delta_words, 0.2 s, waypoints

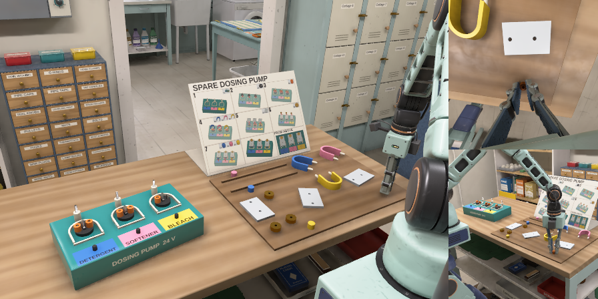R 507 602 938, -1 100 0, 59 0 80, 14. Base. Camera 635, 1 46 89, 100 -3 0

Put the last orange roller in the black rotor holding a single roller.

R left 8 up 31 near 2 tipaway 0 close 14 B500500500
